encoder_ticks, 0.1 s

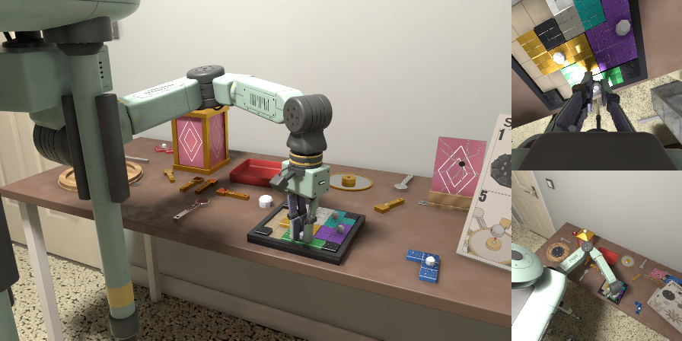R joints 21 99 88 114 81 88 81, 314 -441 42, 0 0 -100, -59 -81 0, 12. Torso joints 579. Base. Camera -448 -530 451, 91 23 -34, 24 -97 -1
2290,3173,3051,3345,2973,3048,2967,12,579,0,0,2048

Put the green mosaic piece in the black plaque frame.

2290,3173,3051,3345,2973,3048,2967,27,579,0,0,2048
